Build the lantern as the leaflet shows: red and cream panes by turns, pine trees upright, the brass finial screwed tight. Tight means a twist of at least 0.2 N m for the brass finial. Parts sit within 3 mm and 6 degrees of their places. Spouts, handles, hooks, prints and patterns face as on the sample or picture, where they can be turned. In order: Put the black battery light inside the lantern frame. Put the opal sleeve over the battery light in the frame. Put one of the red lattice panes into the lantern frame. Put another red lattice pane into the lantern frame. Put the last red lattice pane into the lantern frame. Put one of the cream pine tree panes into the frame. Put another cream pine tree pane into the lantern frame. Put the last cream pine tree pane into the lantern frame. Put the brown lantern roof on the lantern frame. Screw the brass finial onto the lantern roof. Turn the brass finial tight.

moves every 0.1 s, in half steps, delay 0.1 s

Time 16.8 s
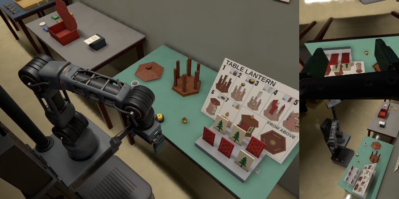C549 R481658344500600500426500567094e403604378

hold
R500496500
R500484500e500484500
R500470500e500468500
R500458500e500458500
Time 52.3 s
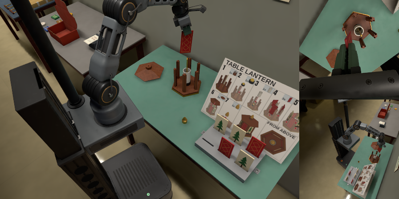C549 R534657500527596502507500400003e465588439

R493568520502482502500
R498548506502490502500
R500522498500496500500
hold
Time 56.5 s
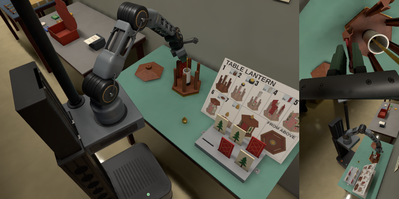C549 R530704506533594507520501402015e472602452

R509416455500522500500
R518434427500526500500
R524462404500526500500
R525484392500524500513
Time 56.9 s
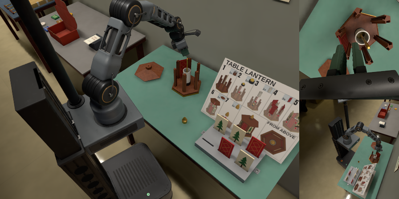C549 R532689500534594504508501400015e468593444

R525498388498522500500
R525506390498520500500
R525512388498520500500
R523512388500520500500
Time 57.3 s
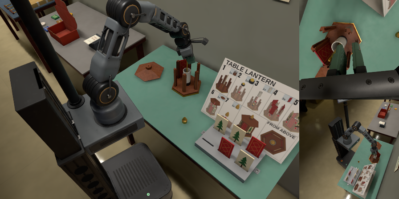C549 R538686474534594497489501401017e468587433

R523512390500520500500
R525512390500520500500
R525512390498520500500
R525512388498522500500
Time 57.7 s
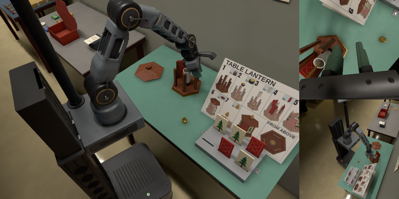C549 R543689451533594493475501403028e470585425

R523510390500520500500
R523512390500520500500
R525510392498520500500
R525510390498520500500
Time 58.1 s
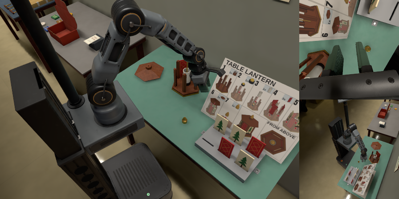C549 R548691427531594488461501408028e474585417

R525510390498520500500
R523512390498520500500
R525512390500520500500
R525512390500520500500
